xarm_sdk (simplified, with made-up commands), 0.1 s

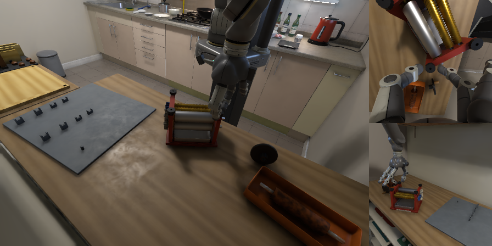R 385 378 163, 0 0 -100, -92 -40 0, 35, tips 0 -30 176, 30 125 157, 0 28 178, -30 125 157. Base. Camera 745 682 480, -45 -62 -65, -84 54 7
arm.set_servo_cartesian([385.2, 378.2, 163.2, -179.9, 0.1, -66.7])
arm.set_gripper_position(193)
arm.move_thumb(0.0, -30.2, 175.7)
arm.move_index(30.3, 124.9, 156.7)
arm.move_middle(0.0, 27.8, 177.9)
arm.move_ring(-30.3, 125.0, 156.7)
base.move(0.0, 0.0, 0.0)

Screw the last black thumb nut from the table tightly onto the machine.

arm.set_servo_cartesian([385.2, 378.1, 163.2, -179.9, 0.1, -66.7])
arm.set_gripper_position(95)
arm.move_thumb(0.0, -18.2, 175.7)
arm.move_index(30.3, 124.8, 156.8)
arm.move_middle(0.0, 15.8, 177.9)
arm.move_ring(-30.3, 124.9, 156.8)
